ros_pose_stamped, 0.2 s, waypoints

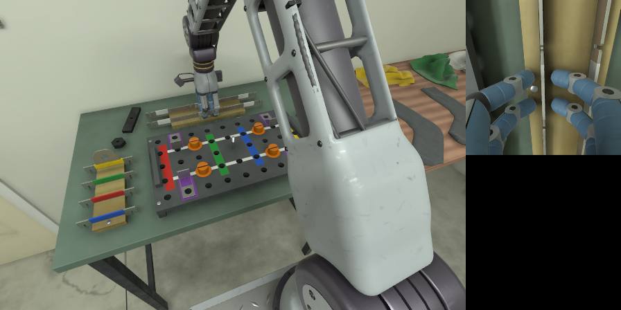R 916 27 9, 0 0 -100, 100 -1 0, 18, tips 18 -17 146, 18 17 146, -18 17 146, -18 -17 146. Camera 300 163 462, 64 -23 -73, -34 -94 0
pose: {position: {x: 0.9156, y: 0.0268, z: 0.0094}, orientation: {x: 0.710, y: 0.704, z: 0.001, w: 0.001}}
gripper: {position: 0.0176}
thumb: {thumb_x: 0.0185, thumb_y: -0.0171, thumb_z: 0.1464}
index: {index_x: 0.0184, index_y: 0.0165, index_z: 0.1463}
middle: {middle_x: -0.0184, middle_y: 0.0169, middle_z: 0.1462}
ring: {ring_x: -0.0184, ring_y: -0.0171, ring_z: 0.1462}

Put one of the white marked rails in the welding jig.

pose: {position: {x: 0.9153, y: 0.0269, z: 0.0061}, orientation: {x: 0.710, y: 0.704, z: 0.000, w: 0.001}}
gripper: {position: 0.0104}
thumb: {thumb_x: 0.0185, thumb_y: -0.0131, thumb_z: 0.1464}
index: {index_x: 0.0184, index_y: 0.0125, index_z: 0.1462}
middle: {middle_x: -0.0184, middle_y: 0.0129, middle_z: 0.1462}
ring: {ring_x: -0.0184, ring_y: -0.0131, ring_z: 0.1462}
